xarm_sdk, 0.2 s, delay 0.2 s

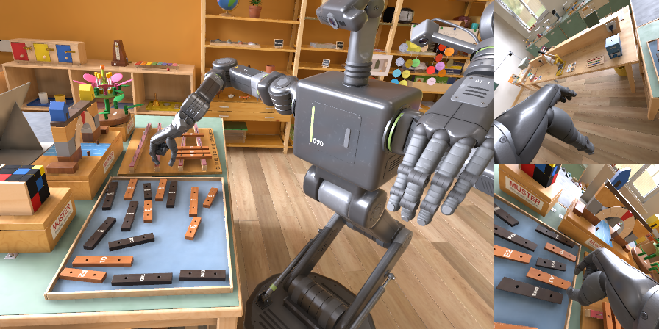R 369 -445 105, -1 -1 -100, 72 -70 0, 17, tips 15 24 124, 15 69 125, 7 43 74, -10 40 66, -22 39 60. L 415 341 403, 0 0 -100, -100 0 0, 96, tips 15 12 123, 21 -106 124, 4 -106 125, -13 -107 122, -28 -104 102. Base. Camera 804 450 586, -60 -67 -44, -76 65 7
right.set_servo_cartesian([368.5, -445.1, 105.0, 179.9, 0.6, 45.8])
right.set_gripper_position(148)
right.move_thumb(14.8, 24.2, 124.5)
right.move_index(15.3, 68.7, 125.0)
right.move_middle(6.7, 43.2, 74.0)
right.move_ring(-10.2, 40.2, 65.8)
right.move_little(-21.6, 39.0, 59.6)
left.set_servo_cartesian([414.9, 341.3, 402.9, 179.9, 0.0, -89.9])
left.set_gripper_position(850)
left.move_thumb(15.1, 12.0, 123.1)
left.move_index(21.1, -105.7, 124.2)
left.move_middle(4.0, -106.2, 125.3)
left.move_ring(-12.5, -106.9, 121.5)
left.move_little(-28.1, -104.4, 102.2)
base.move(0.0, 0.0, 0.0)

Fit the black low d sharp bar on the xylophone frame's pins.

right.set_servo_cartesian([373.7, -384.1, 55.7, 180.0, 0.4, 56.3])
right.set_gripper_position(151)
right.move_thumb(15.0, 23.4, 124.5)
right.move_index(15.2, 68.5, 125.0)
right.move_middle(6.6, 43.1, 74.0)
right.move_ring(-10.2, 40.2, 65.9)
right.move_little(-21.3, 39.1, 59.6)
left.set_servo_cartesian([415.3, 341.6, 402.7, 180.0, 0.0, -89.9])
